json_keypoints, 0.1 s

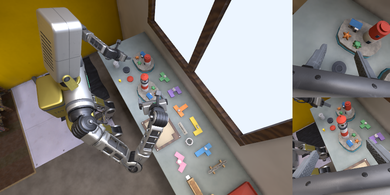R 391 -166 360, 10 73 -67, 99 -14 0, 110. L 372 301 146, 55 33 -77, 52 -86 0, 64. Base. Camera 253 -471 1175, 13 36 -92, 94 -34 0
{"right": {"points": [379.2, -254.2, 440.8, 327.1, -157.5, 359.9, 455.8, -175.3, 360.1]}, "left": {"points": [306.0, 261.9, 238.3, 393.6, 265.2, 146.3, 350.3, 337.2, 146.0]}, "base": [0.0, 0.0, 0.000]}

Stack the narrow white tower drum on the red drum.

{"right": {"points": [379.2, -254.3, 440.6, 327.0, -157.6, 359.7, 455.8, -175.4, 359.9]}, "left": {"points": [291.5, 251.9, 230.1, 376.4, 268.8, 137.1, 321.8, 332.8, 136.9]}}
